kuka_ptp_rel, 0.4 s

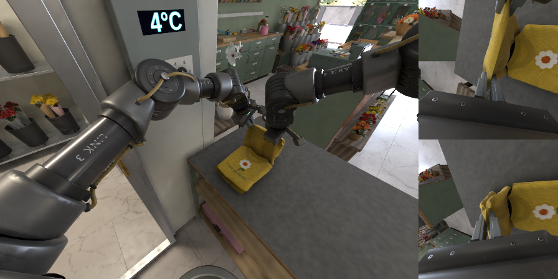R joints 118 12 -129 100 -70 -6 124, 617 -230 978, 42 -32 -85, -63 57 -53, 8. L joints 104 -13 -127 48 -30 27 -140, 703 -133 978, 29 -47 -84, -63 56 -53, 8. Torso joints 699. Base. Camera 133 9 1400, 73 7 -68, 10 -100 0

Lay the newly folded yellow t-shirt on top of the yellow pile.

R: PTP_REL {A1 0.23, A2 -0.80, A3 2.11, A4 2.65, A5 -1.07, A6 1.81, A7 3.17}
R: GRIP(6.5)
L: PTP_REL {A1 2.32, A2 3.66, A3 1.34, A4 8.65, A5 -1.56, A6 -2.63, A7 1.31}
L: GRIP(6.8)
